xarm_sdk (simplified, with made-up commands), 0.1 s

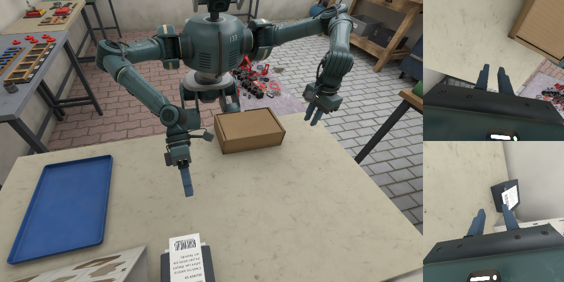R 699 -222 118, 79 5 -62, 62 -5 78, 38. L 525 242 142, 0 1 -100, -98 -20 0, 20. Base. Camera 985 -226 618, -66 15 -73, 21 98 1
right.set_servo_cartesian([698.7, -221.8, 118.5, 128.2, -4.0, 90.6])
right.set_gripper_position(291)
left.set_servo_cartesian([525.5, 241.7, 142.3, -180.0, 0.4, -78.3])
left.set_gripper_position(156)
base.move(0.0, 0.0, 0.0)

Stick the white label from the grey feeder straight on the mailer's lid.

right.set_servo_cartesian([746.4, -244.7, 115.4, 116.1, -0.1, 88.0])
left.set_servo_cartesian([525.5, 241.6, 142.1, -180.0, 0.4, -78.3])
base.move(-0.1, 0.0, 0.0)
